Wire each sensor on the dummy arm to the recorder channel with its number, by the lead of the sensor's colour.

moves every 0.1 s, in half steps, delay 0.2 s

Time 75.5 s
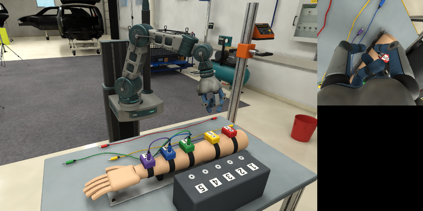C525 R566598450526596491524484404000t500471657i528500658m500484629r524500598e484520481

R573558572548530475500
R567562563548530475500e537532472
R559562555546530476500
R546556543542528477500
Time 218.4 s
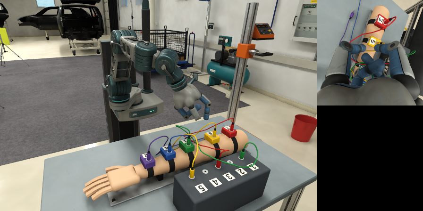C525 R541591418552585510503510401000t500472658i529500658m500484629r524500598e464524461

R531544569548540486500
R534550574544538486500
R540564583531526491500
R543576585517514494500
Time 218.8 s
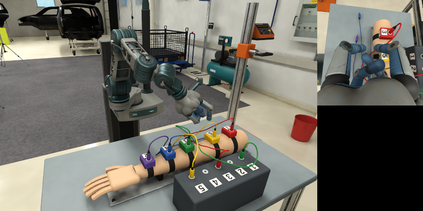C525 R548600433564574520479543412000t500472658i529500658m500484629r524500598e464523463

R539582576508506498500e529510504
R529580561502502500500
R519570541
R514560526
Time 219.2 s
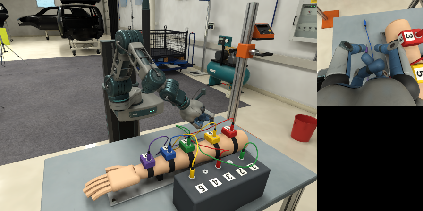C525 R556616448567571522474551418000t500472658i529500658m500484629r524500598e470525464

R507544513
R501530504
R500518502
R500510500
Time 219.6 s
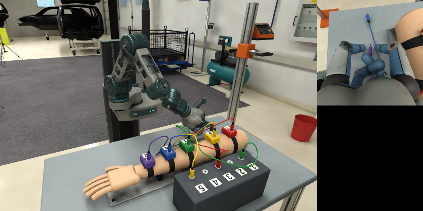C525 R558626452567571522474550418000t500472658i529500658m500484629r524500598e475528461

R500504500
hold
hold
hold
hold
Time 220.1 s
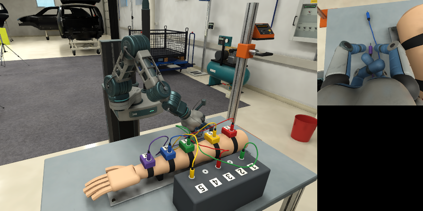C525 R558627452567571522474550418000t500472658i529500658m500484629r524500598e476529461

R504510499
R510522498
R512530497
R508530498
R504526499
R502522500
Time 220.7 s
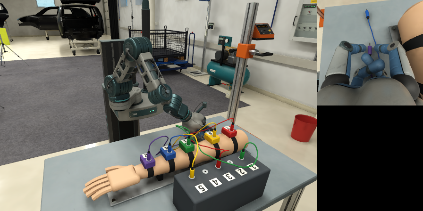C525 R560632452567571522474550418000t500472658i529500658m500484629r524500598e480532458

R500516500
R498510500
hold
hold
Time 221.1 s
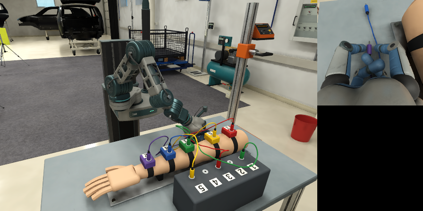C525 R560636452567571522474550418000t500472658i529500658m500484629r524500598e481534457

hold
Rt500508500i491500500
Rt500513500i493500501
Ri493500501
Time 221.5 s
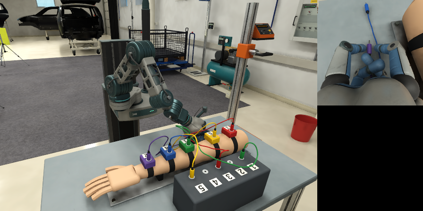C525 R560636452567571522474550417000t500472658i529500658m500484629r524500598e481534457

R500502500i491500499
Rt500509498
Rt500512496
Rt500514494i488500496
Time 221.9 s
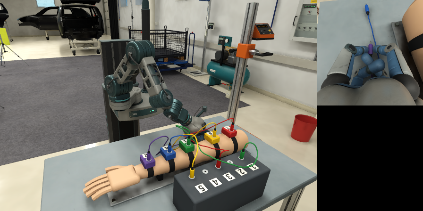C525 R560636452568570522474551418000t500481659i522500659m500484629r524500598e481534457

Rt500515492i487500495
Rt500516491i487500495
Rt500516490i486500494
Rt500516490i485500494
